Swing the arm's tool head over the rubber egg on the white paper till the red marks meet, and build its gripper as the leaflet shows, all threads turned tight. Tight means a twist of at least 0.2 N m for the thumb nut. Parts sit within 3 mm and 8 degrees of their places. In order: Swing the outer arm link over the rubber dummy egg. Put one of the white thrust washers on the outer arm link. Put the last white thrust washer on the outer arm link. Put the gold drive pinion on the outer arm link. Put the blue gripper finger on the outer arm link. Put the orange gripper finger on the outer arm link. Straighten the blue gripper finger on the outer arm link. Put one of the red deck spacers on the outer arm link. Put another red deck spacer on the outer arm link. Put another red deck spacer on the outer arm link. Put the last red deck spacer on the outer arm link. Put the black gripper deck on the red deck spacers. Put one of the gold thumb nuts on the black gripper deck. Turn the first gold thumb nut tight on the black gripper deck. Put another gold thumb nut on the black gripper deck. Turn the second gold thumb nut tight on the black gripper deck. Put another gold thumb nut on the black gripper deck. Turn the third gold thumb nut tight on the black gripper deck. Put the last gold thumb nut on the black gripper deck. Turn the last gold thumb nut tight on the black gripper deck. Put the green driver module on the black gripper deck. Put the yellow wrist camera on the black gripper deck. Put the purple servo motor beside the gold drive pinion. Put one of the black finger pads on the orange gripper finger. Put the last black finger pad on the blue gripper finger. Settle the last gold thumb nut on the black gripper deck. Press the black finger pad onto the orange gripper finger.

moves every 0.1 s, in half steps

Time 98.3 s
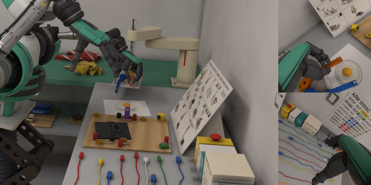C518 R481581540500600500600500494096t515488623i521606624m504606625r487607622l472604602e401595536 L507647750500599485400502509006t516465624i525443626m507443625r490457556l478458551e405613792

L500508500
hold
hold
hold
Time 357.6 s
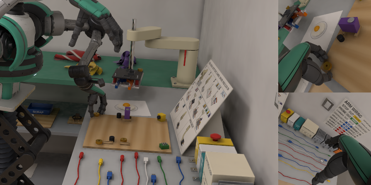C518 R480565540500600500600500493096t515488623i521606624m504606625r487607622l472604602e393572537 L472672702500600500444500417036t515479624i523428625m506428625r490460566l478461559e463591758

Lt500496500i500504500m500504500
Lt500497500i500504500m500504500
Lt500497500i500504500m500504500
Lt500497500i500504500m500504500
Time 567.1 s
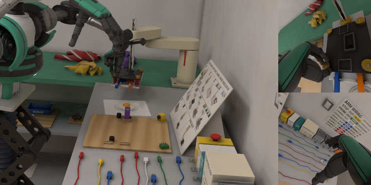C518 R480565540500600500600500493096t515488623i521606624m504606625r487607622l472604602e393572537 L487645766500600500536500407015t517468624i524438625m505438625r490459559l479460553e427583788

L500498500500544500500t499481493i499508497m501509496l500499498
L500498500500542500500t498481493r500499498
L500498500500542500500t498479492i499509497m500510496l500499499
L500498500500538500500t498476491i498511496m500511495r500499499l500499499
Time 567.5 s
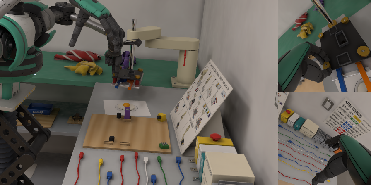C518 R480565540500600500600500493096t515488623i521606624m504606625r487607622l472604602e393572537 L487645766500600500505500400015t518468624i524438625m506438625r490458557l478459552e421585790

L500498500500534500500t498474489i498512496m500512494r499499499
L500498500500530500500t498472488i498513495m500513494
L500498500500530497500t497473488r500499499
L500498500500530497500
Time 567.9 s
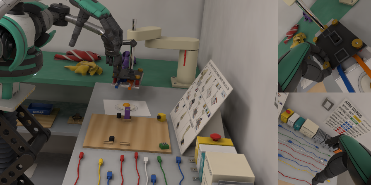C518 R480565540500600500600500493096t515488623i521606624m504606625r487607622l472604602e393572537 L487645766500600500482500402015t519468624i524438625m506439624r490458556l478458551e414587791

L501498498500528500500
L503498500500520500500t495473489
L503498500500514500500
L500500500500496500500
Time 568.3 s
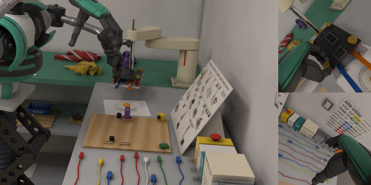C518 R480565540500600500600500493096t515488623i521606624m504606625r487607622l472604602e393572537 L487645766500600500468500405015t520468624i524438625m506439624r490457555l478458551e410589792

Lt493473489
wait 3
Lt496482494i498508498m500508497
Lt498496499i500502500m500502500
Lt500501500i500499500m500499500
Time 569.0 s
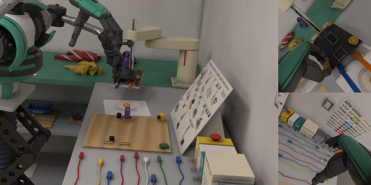C518 R480565540500600500600500493096t515488623i521606624m504606625r487607622l472604602e393572537 L487645766500600500472500404016t519469624i524437625m506439625r490457555l478458551e411588792

Lt500501500i500499500m500499500
Lt499502499i500498499m500498499
Lt499502500i500498500m500498500
Lt498507500i500493500m500493500r500501502l500501501
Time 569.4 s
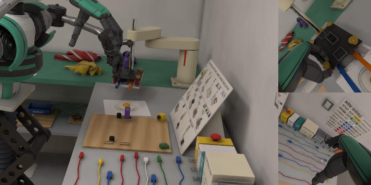C518 R480565540500600500600500493096t515488623i521606624m504606625r487607622l472604602e393572537 L487645766500600500471500404021t519471624i524435624m505436625r490457555l478458551e411588792

Lt497506500r500502506l501503503
Li500496500m501495500r500501504l500501504
Lt497501500r500503504l500501503
Lr500501505l500500505
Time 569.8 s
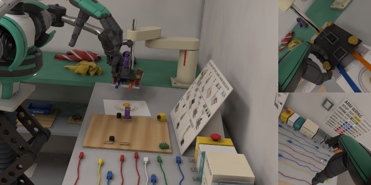C518 R480565540500600500600500493096t515488623i521606624m504606625r487607622l472604602e393572537 L487645766500600500471500404032t516477624i524429625m506430625r490459560l478460554e411588792

Li500500501
Ll501501504
Lr500500502l501500502
Lr500500501
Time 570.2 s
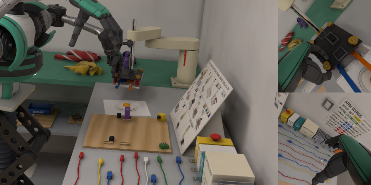C518 R480565540500600500600500493096t515488623i521606624m504606625r487607622l472604602e393572537 L487645766500600500471500404032t515477624i524429626m506430625r490460565l479461559e411588792

L500500500500492500500
L500498500500466500500
L500498500500438500500
L502498501500416500500
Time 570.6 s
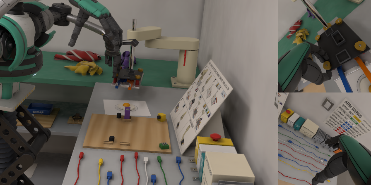C518 R480565540500600500600500493096t515488623i521606624m504606625r487607622l472604602e393572537 L487645766500600500502500400032t515477624i524429626m506430625r490460566l479461559e418586791

L503498500500408500500
L501500498502414501500e559482480
L500502500502432501500
L499500502500464500500e521488491
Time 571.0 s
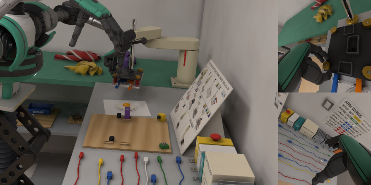C518 R480565540500600500600500493096t515488623i521606624m504606625r487607622l472604602e393572537 L487645766500600501555501416032t515477624i524430626m506430625r490460566l479461559e430583787

hold
hold
L500500500499500502500
hold
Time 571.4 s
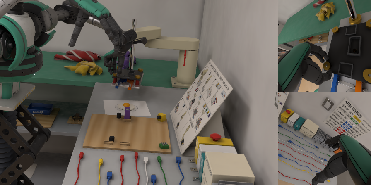C518 R480565540500600500600500493096t515488623i521606624m504606625r487607622l472604602e393572537 L487645766500600500556500417032t515477624i524430626m506430625r490460566l479461559e431582786

L500500500500500500500
L500500500
L502500501i500500499
Li500502499
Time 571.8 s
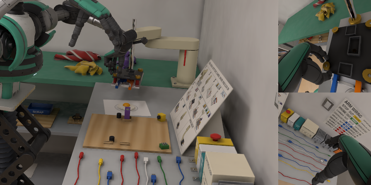C518 R480565540500600500600500493096t515488623i521606624m504606625r487607622l472604602e393572537 L487645766500600500556500417032t515477624i524430625m506430625r490460566l479461559e431582786

Lt500494501i500508500m500506501
Lt500489500i500511500m500511500
Lt500488500i500510500m500512500
Lt500494498i499502499m500502499
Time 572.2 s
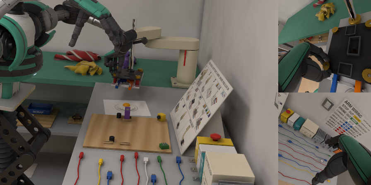C518 R480565540500600500600500493096t515488623i521606624m504606625r487607622l472604602e393572537 L487645766500600500556500417019t514472625i524438626m507438626r490460566l479461559e431582786

Lt502485495i498504498m499504497r500499498l500500498
Lt503475490i498509496m499508495r500500497
Lt504472489i498512496m499511495l501500497
Lt505471488i498513495m500512494r500500497
L499498502500508500500r500500497l501500498
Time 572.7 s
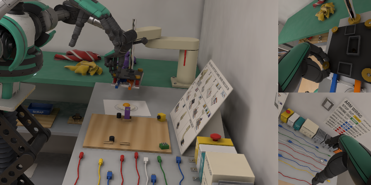C518 R480565540500600500600500493096t515488623i521606624m504606625r487607622l472604602e393572537 L487645766500600500556500417017t513469624i523438625m506437625r491460563l479461557e431582786

L500498500500520500500t506470488i498516495m499514494l500500498
L502498501500526500500t506471488r500500497l500500498
L502498501500528500500l500500498
L502500501500524500500
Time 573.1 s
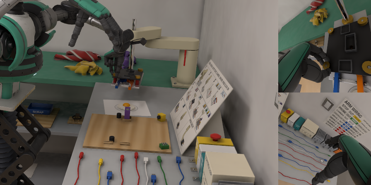C518 R480565540500600500600500493096t515488623i521606624m504606625r487607622l472604602e393572537 L487645766500600500541500409015t515469624i524438625m505440624r491460559l479460554e428583787

L502500501500520500500i497516494m501511495r499499498l500499498
L502500501500518500500
L503500500500518500500
L503500500500516500500t501470488r500499499l500499499
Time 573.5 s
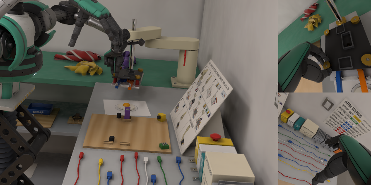C518 R480565540500600500600500493096t515488623i521606624m504606625r487607622l472604602e393572537 L487645766499600501528501404015t518469624i523437625m506440624r490459558l479459552e426583788

L502500501498516499500
L502500501498518499500
L503500500500518500500t498470488m499509496r500499499l500499499
L503500500500514500500
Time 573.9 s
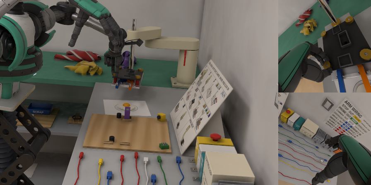C518 R480565540500600500600500493096t515488623i521606624m504606625r487607622l472604602e393572537 L487645766500600501516501401015t519469624i523437625m506441624r490459557l478458551e423584789

L503500500500510500500
L502500501500508500500t496471488r499499499
L502500501500506500500
L502498501499506502500t495472488
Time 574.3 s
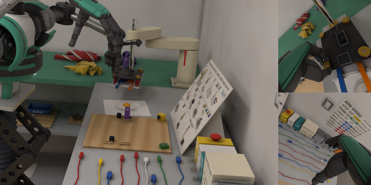C518 R480565540500600500600500493096t515488623i521606624m504606625r487607622l472604602e393572537 L487645766500600501511501401014t519468624i524437625m505441624r490458556l478458551e422585789

L502498501500506500500
L502500501500508500500t494473489
L502500501500514500500
L502498501500514500500
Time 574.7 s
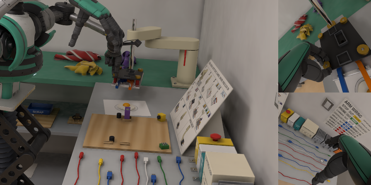C518 R480565540500600500600500493096t515488623i521606624m504606625r487607622l472604602e393572537 L487645766500600501505501400014t518468624i524437625m505441624r489457556l478458551e421585790

L502500501500510500500t493473489m501508496
L502500501498508499500
L502498501498506499500
L502498501500506500500
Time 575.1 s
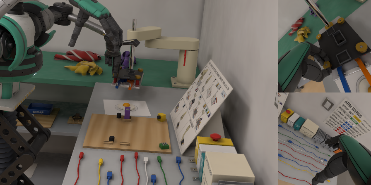C518 R480565540500600500600500493096t515488623i521606624m504606625r487607622l472604602e393572537 L487645766500600500499500400014t517468624i524437625m505441624r489457556l478458551e419586790

L502500501500508500500t493474489
L502500501500508500500
L502498501500506500500
L502500501500506500500
